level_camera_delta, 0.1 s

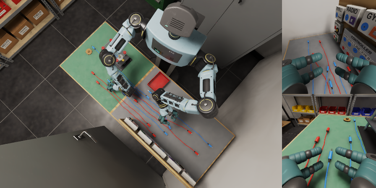R -255 1312 297, -77 46 45, 50 0 86, 26, tips 19 -21 108, 19 21 108, -19 21 108, -19 -21 108. L 201 1131 -26, 40 47 -78, -89 0 -46, 27, tips 19 22 108, 19 -21 108, -19 -21 108, -19 21 108. Base. Camera 2213, 0 99 15, 100 0 0

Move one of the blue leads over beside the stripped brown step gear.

R500500500500500500506t500497501i500503501m500503501r500497501 L500500500500500500506t500503501i500497501m500497501r500503501 B500500500
